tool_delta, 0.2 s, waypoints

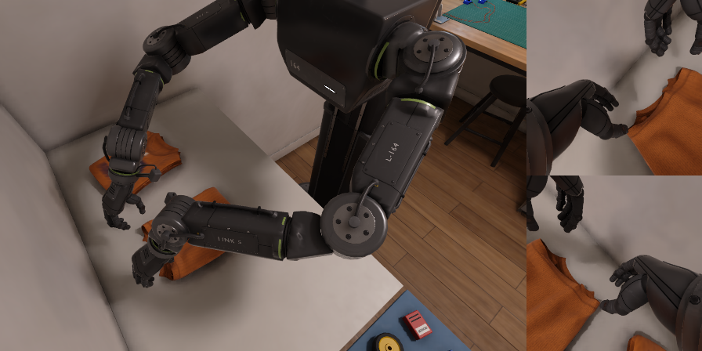R -326 640 360, 12 99 3, -64 10 -76, 36, tips 12 15 105, 18 64 105, 3 64 106, -10 63 102, -23 66 92. L -236 641 243, 6 99 11, 91 -10 41, 35, tips 13 -16 105, 17 -63 106, 3 -63 105, -11 -64 102, -24 -65 92. Base. Camera 738, -1 79 61, 100 1 0

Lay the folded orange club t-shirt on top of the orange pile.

R501497506497499502505t500497500i500502500m500502500r500504500l500503500 L501503506502499498505t500502500i500498500m500498500r500498500l500497500
